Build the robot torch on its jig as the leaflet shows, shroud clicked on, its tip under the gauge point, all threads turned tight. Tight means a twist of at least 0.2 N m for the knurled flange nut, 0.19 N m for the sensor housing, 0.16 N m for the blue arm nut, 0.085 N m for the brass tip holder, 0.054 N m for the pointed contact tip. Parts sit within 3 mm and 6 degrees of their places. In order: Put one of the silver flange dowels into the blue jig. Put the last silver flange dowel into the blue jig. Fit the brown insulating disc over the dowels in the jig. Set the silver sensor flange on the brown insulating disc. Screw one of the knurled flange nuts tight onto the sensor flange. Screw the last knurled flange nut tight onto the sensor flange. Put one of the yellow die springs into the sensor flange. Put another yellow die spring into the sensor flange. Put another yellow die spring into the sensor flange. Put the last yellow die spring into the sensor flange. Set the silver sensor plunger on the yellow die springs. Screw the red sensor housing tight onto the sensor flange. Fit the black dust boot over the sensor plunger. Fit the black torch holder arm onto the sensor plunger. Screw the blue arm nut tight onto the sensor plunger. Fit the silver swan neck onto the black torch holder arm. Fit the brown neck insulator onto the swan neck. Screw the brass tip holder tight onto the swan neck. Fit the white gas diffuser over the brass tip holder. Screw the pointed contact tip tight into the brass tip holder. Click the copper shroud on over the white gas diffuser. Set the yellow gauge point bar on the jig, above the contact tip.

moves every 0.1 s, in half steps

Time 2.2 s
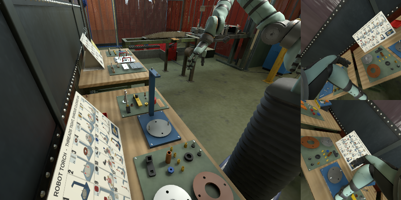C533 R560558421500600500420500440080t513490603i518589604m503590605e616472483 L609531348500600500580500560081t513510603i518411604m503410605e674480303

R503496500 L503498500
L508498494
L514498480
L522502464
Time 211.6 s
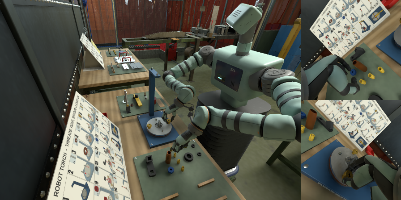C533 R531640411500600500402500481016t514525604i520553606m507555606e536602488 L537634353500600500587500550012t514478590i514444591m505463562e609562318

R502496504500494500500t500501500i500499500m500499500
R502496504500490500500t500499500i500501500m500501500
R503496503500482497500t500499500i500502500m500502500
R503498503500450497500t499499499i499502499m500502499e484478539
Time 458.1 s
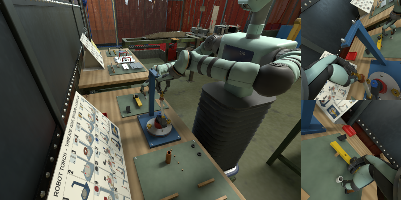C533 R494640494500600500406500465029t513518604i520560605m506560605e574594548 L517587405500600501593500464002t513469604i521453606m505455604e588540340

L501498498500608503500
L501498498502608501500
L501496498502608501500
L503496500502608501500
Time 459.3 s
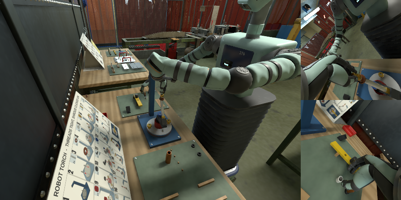C533 R494640494500600500406500465029t513518604i520560605m506560605e574594548 L517587405499600502469502405002t513469604i520453606m505455604e576549360

L503498500499496502500t500493498i499505498m500502499
L503498500499494502500t500499500i500500501m500501500
L504498498500492500500t500501500i500499500m500499500
L504498498501482498500t500501500i500498500m500498500
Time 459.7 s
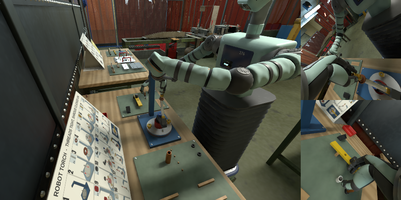C533 R494640494500600500406500465029t513518604i520560605m506560605e574594548 L517587405499600501473501404005t513471605i521452607m505455605e577549359

L503498497501448498500t500502500i500497500m500497500
L503498497500412500500t500502500i500497500m500497500
L505496497500396500500t500506500i499493499m500492500
L506496499503394500500t500504500i499495499e541470438
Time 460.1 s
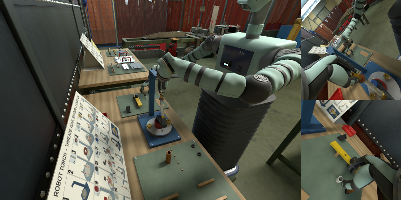C533 R494640494500600500406500465029t513518604i520560605m506560605e574594548 L517587404500600500530500405012t513474605i520449606m505450605e584549345

L504496501504394501500
L503496500503394500500i500499500
L503496500503394500500
L503496503503394500500
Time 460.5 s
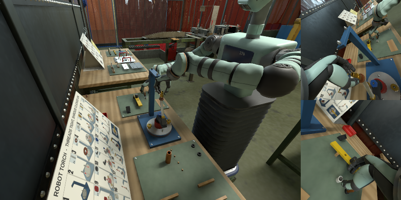C533 R494640494500600500406500465029t513518604i520560605m506560605e574594548 L517587404500600501585500448019t513476605i520445605m505445605e588537339

L502496501502394501500
L501496498500394500500
L501496498498394499500
L503496500498394499500m501500501
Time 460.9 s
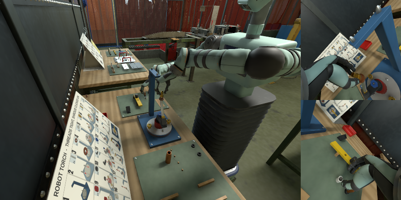C533 R494640494500600500406500465029t513518604i520560605m506560605e574594548 L517587405500600503593499536019t513476605i520445605m505445605e581528351

L503496500498394499500
L503494500498400499500
L503494500497438500500
L504494498497478500500
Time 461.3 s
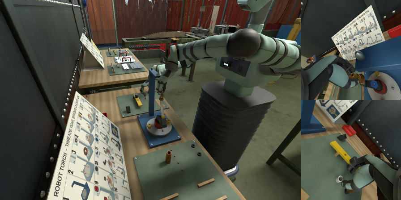C533 R494640494500600500406500465029t513518604i520560605m506560605e574594548 L517587405498600502552499586019t513476605i520445605m506445606e575521368

L504496495498496499500
hold
hold
L503496503500502500500t500497500i500503500m500504500
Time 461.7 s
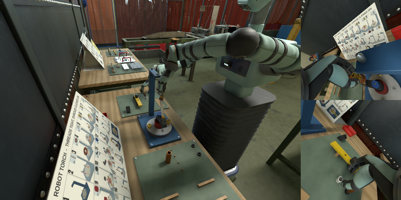C533 R494640494500600500406500465029t513518604i520560605m506560605e574594548 L517587404499600501550499587019t513476605i520445605m506445606e575520369

L503496503500504500500t500495500i500505500m500506500
L503498500500504500500t500495500i500505500m500506500
L503498497500504500500t500495500i500506500m500506500
L503496497500504500500t500495500i500506500m500506500
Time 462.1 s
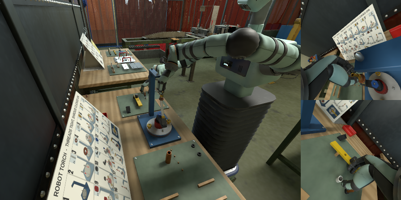C533 R494640494500600500406500465029t513518604i520560605m506560605e574594548 L517587405499600501552499585008t513472605i520450606m506451606e575521369

L504496498500512500500t500499500i500506500m500502499
L504498498500550500500t500498499i500502499m499503498
L504498498499588502500t500491497i499503498m499504497
L503498497500602503500t501485495i499505497m499506497
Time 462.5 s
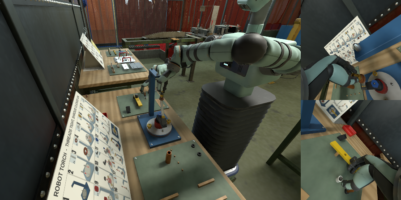C533 R494640494500600500406500465029t513518604i520560605m506560605e574594548 L517587405500600501573499568006t513472605i520453606m505453605e578524358

L503498497502606501500t501483494i498507497m500507497
L504498498500608503500i498508497
L504498498500608503500t499486495
L501498498500608503500
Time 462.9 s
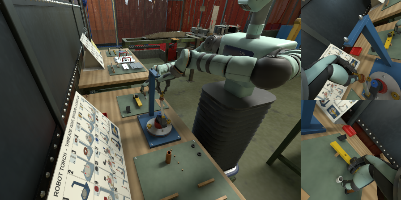C533 R494640494500600500406500465029t513518604i520560605m506560605e574594548 L517587405500600501600500494003t515469604i520453605m506454605e586535342

L501498498502608501500t498486495
L501498498502608501500
L501498498502608501500
L501498498502608501500
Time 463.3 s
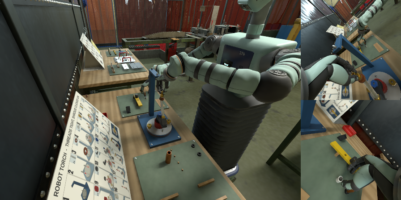C533 R494640494500600500406500465029t513518604i520560605m506560605e574594548 L517587405499600500563500423003t515469604i520453605m506455605e587545341

L502498501502606501500
L503498503500608500500t497486495
L503496503499600502500
L504496501500562500500
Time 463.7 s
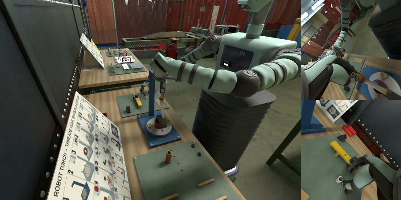C533 R494640494500600500406500465029t513518604i520560605m506560605e574594548 L517587404499600501487501401003t515469604i520453605m506455605e577549356

L504498501500522500500t496486494m499504498
hold
hold
hold
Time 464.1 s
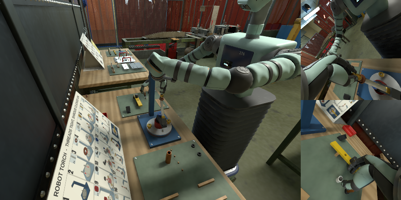C533 R494640494500600500406500465029t513518604i520560605m506560605e574594548 L517587405499600502469502405002t513469604i520453605m505455605e576548359

hold
L503498500498498499500t499493498i499504499m500502499
L504498498500494500500t501500500i500501500m500501500
L504498498500492500500t500501500i500499500m500499500
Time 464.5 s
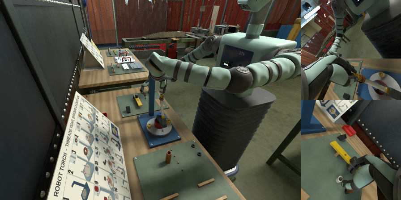C533 R494640494500600500406500465029t513518604i520560605m506560605e574594548 L517587405499600502471501404004t513470604i520452606m505455605e576548359

L504498498500482500500t500501500i500498500m500498500
L504498498500448500500t499501500i500497500m500497500
L504498498501412498500t500502500i500497500m500497500
L503496497501396498500t499506499i500495499m500492500
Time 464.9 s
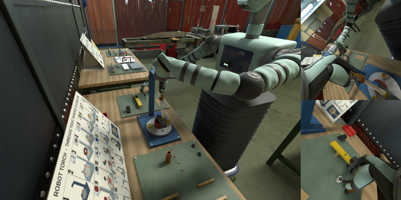C533 R494640494500600500406500465029t513518604i520560605m506560605e574594548 L517587405499600501510501401009t513472605i520450606m505452605e582549349

L504496498503394500500t500506500i500496500
L504496501503394500500t500503500m501495500
L504496501503394500500e519456477
L503496500502396501500
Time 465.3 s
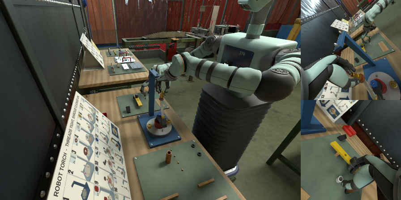C533 R494640494500600500406500465029t513518604i520560605m506560605e574594548 L517587405500600501579500439018t513476604i520446606m505445605e589541339

L502496501502394501500
L502496501501394498500
L502496501500394500500
L503496500500392500500
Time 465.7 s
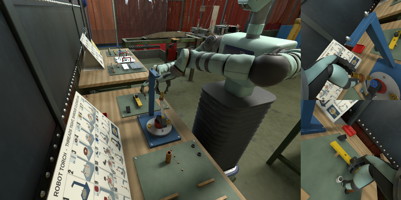C533 R494640494500600500406500465029t513518604i520560605m506560605e574594548 L517587405500600502599500515018t513476604i520446606m506445605e584532347

L501496498500392500500
L501496498498394499500
L503494500497400497500
L503494500496438499500
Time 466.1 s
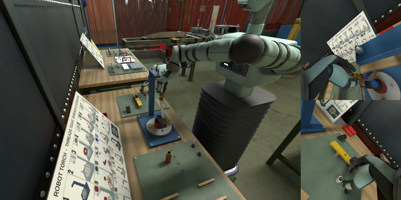C533 R494640494500600500406500465029t513518604i520560605m506560605e574594548 L517587405499600503558498582018t513476604i520446606m506445605e576523366

L504494498497478500500
hold
hold
hold
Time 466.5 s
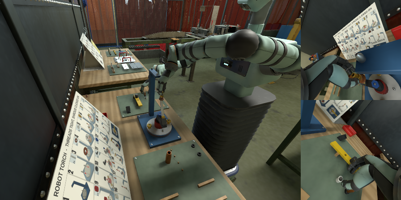C533 R494640494500600500406500465029t513518604i520560605m506560605e574594548 L517587404499600502550499587018t513476604i520446606m506445605e575521369

hold
L502498501500502500500t500495500i500506500m500504501
L503498500500504500500
L504496498500506500500i500507499m500505500
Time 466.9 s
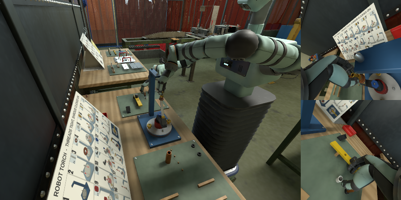C533 R494640494500600500406500465029t513518604i520560605m506560605e574594548 L517587405499600501551499586012t513473604i520449606m506448606e575522368

Lt500496500i500507499m500506499
L504498498500504500500t499496500i500506500m500506500
L503498500500512500500t499501500i499500500m500505500
L503498500500548500500t500497499i499502499m500501499
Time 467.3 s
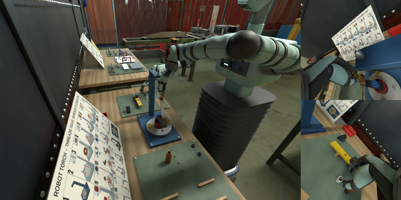C533 R494640494500600500406500465029t513518604i520560605m506560605e574594548 L517587405499600501554499584006t513472605i521454606m506452606e575522367

L503498497500586503500t501490497i499504498m499502498
L504498495500604503500t501485495i499507497m499503497
L504498495500608503500t501484494i498508497m499505497
L504498498500608503500i498508497m500506497
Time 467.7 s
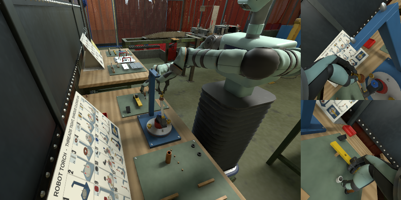C533 R494640494500600500406500465029t513518604i520560605m506560605e574594548 L517587405499600501597500524003t514469604i521454605m505453605e582532348

L503498500499608502500t500487495
L501498498499608502500i498509497
L501496498502608501500
L501496498502608501500
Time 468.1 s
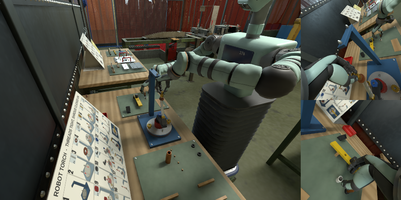C533 R494640494500600500406500465029t513518604i520560605m506560605e574594548 L517587405500600500584500445003t514469604i521454606m505453605e589541339

L501498498502608501500
L501498498502606501500
L502496501502608501500
L503496503502608501500
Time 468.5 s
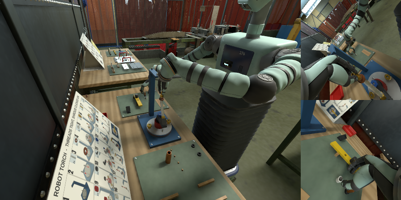C533 R494640494500600500406500465029t513518604i520560605m506560605e574594548 L517587404499600501517501401003t514469604i521455606m505453605e583549347

L503496503500600500500
L503496503500562500500
L504496501499522502500
Lt500489496i497507497m500505498
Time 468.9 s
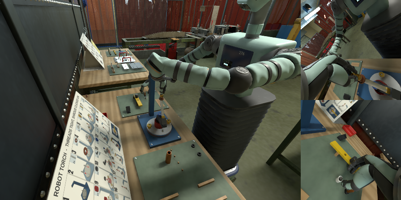C533 R493641494500600500406500465029t513518604i520560605m506560605e574594548 L517587405499600502469502405003t513469604i521455606m505453605e576549359

Lt499492497i498506497m500504498
hold
hold
Lt500490497i498505498
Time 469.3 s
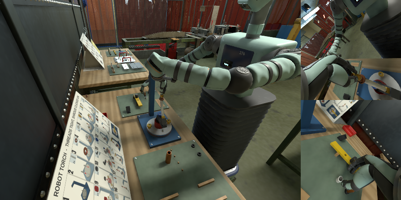C533 R494640494500600500406500465029t513518604i520560605m506560605e574594548 L517587405499600502469501405003t513470604i521455605m506453605e576548360

L503496500500498500500t500495498i499502499m500502499
L504496498500496500500t500499500i500499500m500500501
L504496498500492500500t500501500m500499500
L504498498500490500500t500502500i500499500m500498500
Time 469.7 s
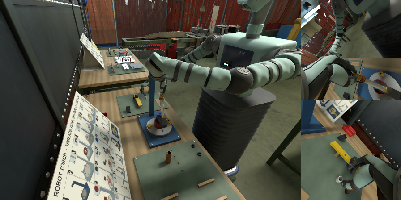C533 R494640494500600500406500465029t513518604i520560605m506560605e574594548 L517587405499600501472501404005t513471604i521453605m506452605e576549359

L504498498501468498500t500502500i500498500m500497500
L504498498501428498500t500503500i500497500m500497500
L504496498501402498500t500505500i500492500m500495500
L505496497501394498500t500503500i499494500
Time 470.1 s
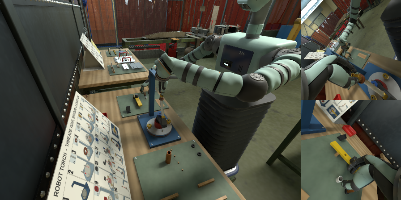C533 R494640494500600500406500465029t513518604i520560605m506560605e574594548 L517587405500600500520501402012t513474604i521450605m506449605e583550347

L504496498503394500500
L503496500502394501500e525462466
L503496503503394500500m500499500
L503496503503394500500
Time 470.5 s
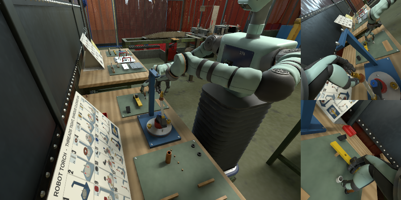C533 R494640494500600500406500465029t513518604i520560605m506560605e574594548 L517587404500600500579500439017t513476604i520446605m506446605e589541339

L503496500502394501500
L503496500500394500500
L503496500500392500500
L500496500500392500500
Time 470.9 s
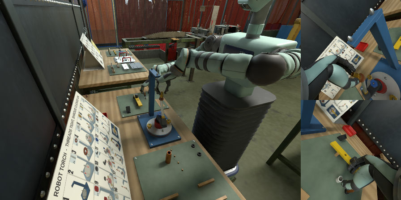C533 R494640494500600500406500465029t513518604i520560605m506560605e574594548 L517587405500600503597500526018t513476604i520446605m506445605e583532348

L500496500498392499500
L503496500497394497500
L503494500497418500500
L504494498497460500500
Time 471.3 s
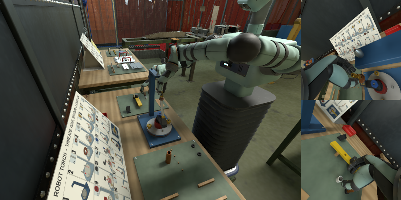C533 R494640494500600500406500465029t513518604i520560605m506560605e574594548 L517587405499600502553499585018t513476604i520446605m506445605e575523367

hold
hold
hold
L503496500
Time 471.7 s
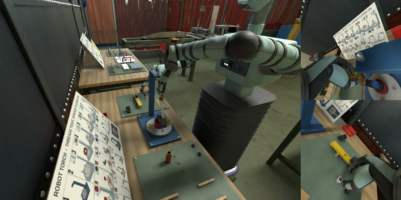C533 R494640494500600500406500465029t513518604i520560605m506560605e574594548 L517587404499600501550499587018t513476604i520446605m506445605e575522368

Lt500498500i500502500m500502500
L503496500500502500500t500495500i500504500m500505500
L503498500500504500500i500505500
L504498498500504500500t500496500i500505500m500505500
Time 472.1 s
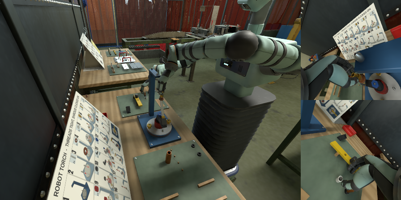C533 R494640494500600500406500465029t513518604i520560605m506560605e574594548 L517587405499600501551499586011t513472604i520449605m506449605e575522368

L503498497502504501500t500496500i500505500m500505500
L501496498502506501500t500496500i500505500m500505500
L503496500500512500500t500501500i500501500m500505500
L503498500500548500500t500496498i499502499m500501499
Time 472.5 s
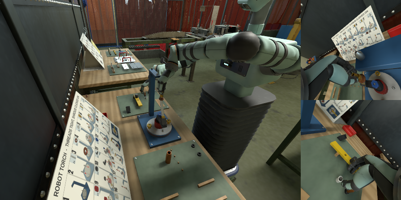C533 R494640494500600500406500465029t513518604i520560605m506560605e574594548 L517587405499600502555499584006t513471605i520452606m506453606e575523366

L504498498500586500500t501489496i499504498m499503498
L505498497500604503500t501483494i498507497m499504497
L504498495500608503500i498508497
L503498497500608503500i498509497m500505498
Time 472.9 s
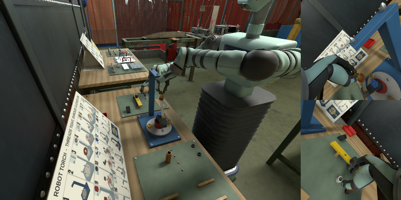C533 R494640494500600500406500465029t513518604i520560605m506560605e574594548 L517587405500600501597500524003t514468604i520452606m505454604e582533348

L503498500500608503500t500488496
L503496500500608503500m500504498
L501496498500608503500i498510496
L500498497500608503500
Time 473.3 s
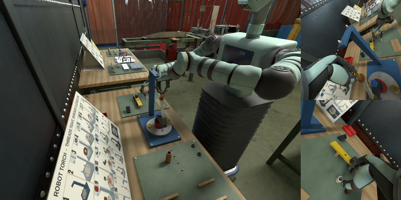C533 R494640494500600500406500465029t513518604i520560605m506560605e574594548 L517587405500600500584500446002t514469604i520452606m505455604e589542339

L501498498502608501500
L501496498502606501500
L503496500502608501500t499487495
L503498503500608500500
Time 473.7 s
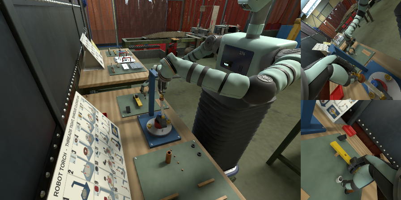C533 R494640494500600500406500465029t513518604i520560605m506560605e574594548 L517587404499600501517501401002t514469604i520453605m505455604e583550347

L503496503499600502500
L503496503499562502500m500501500
L504496501500522500500
Lt495487495
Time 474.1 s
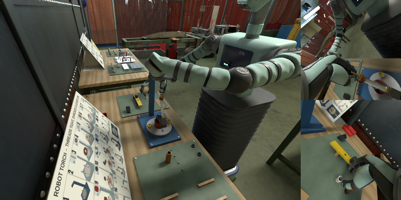C533 R493641494500600500406500465029t513518604i520560605m506560605e574594548 L517587405499600502470501405001t516468604i520452605m505457603e576549359

hold
hold
Lt498488495i498508497m500502499
Lt498489496i498507497m500501499
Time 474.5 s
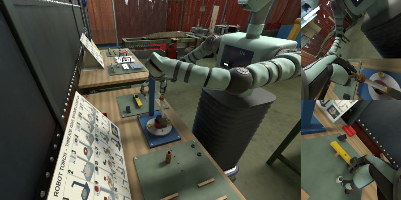C533 R494640494500600500406500465029t513518604i520560605m506560605e574594548 L517587405499600502469501405001t516468604i521452606m505457603e576549360

L503498500500496500500t497497499i499502499m500496501
L504498498500492500500t496505501i500496500m501490502
L504496498500490500500t496508501i500494500m501489503
L504498498500468500500t496509500m501489502
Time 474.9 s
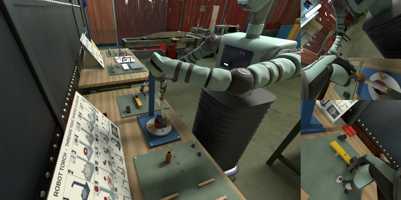C533 R494640494500600500406500465029t513518604i520560605m506560605e574594548 L517587405499600501474501403010t514471605i520448606m505449605e577549358

L504498498500428500500t498506500
L504496498501402498500t500502500m500498500
L505496497503394500500m500501500e546480429
L504498498503394500500
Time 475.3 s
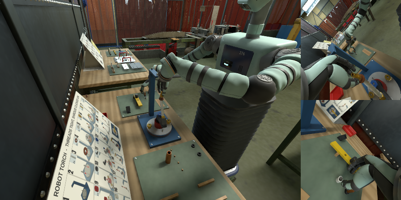C533 R494640494500600500406500465029t513518604i520560605m506560605e574594548 L517587405499600500540500408019t513477605i520445606m506444606e586548343

L503496500503394500500
L504496501503394500500
L504496501503394500500
L502496501502394501500
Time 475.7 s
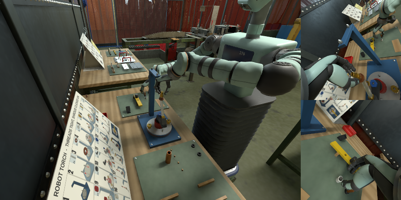C533 R494640494500600500406500465029t513518604i520560605m506560605e574594548 L517587405500600501594500466019t513476605i520445606m506445605e588536340

L500496500500394500500
L503496500500392500500
L503496500500392500500
L503496500498394499500
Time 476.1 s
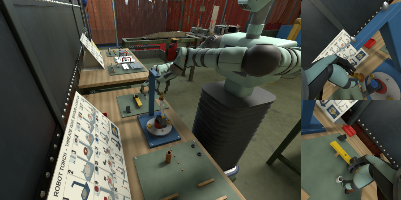C533 R494640494500600500406500465029t513518604i520560605m506560605e574594548 L517587405499600503589499545019t513476605i520445606m506445605e580527353

L501496498498394499500
L501494498498418499500
L503494500497460500500
hold
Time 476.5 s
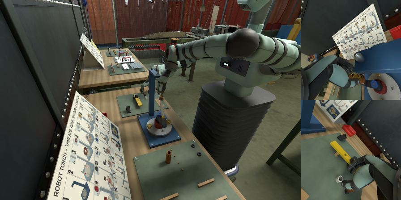C533 R494640494500600500406500465029t513518604i520560605m506560605e574594548 L517587405498600502550499587019t513476605i520445606m506445605e575521369

L505496497498500499500
hold
hold
L503498500500502500500t500494500i500506500m500506500
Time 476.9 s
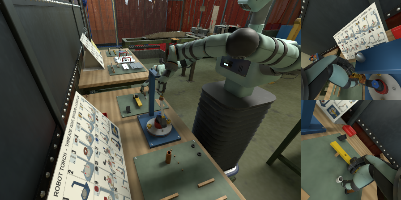C533 R494640494500600500406500465029t513518604i520560605m506560605e574594548 L517587405499600501550499587019t513476605i520445606m506445605e575520369

L503498500500504500500
L503496500500504500500i499507500m500506500
L504496498500504500500t500495500i499507500m500506500
L503498497500504500500t500495500i500507500m500506500
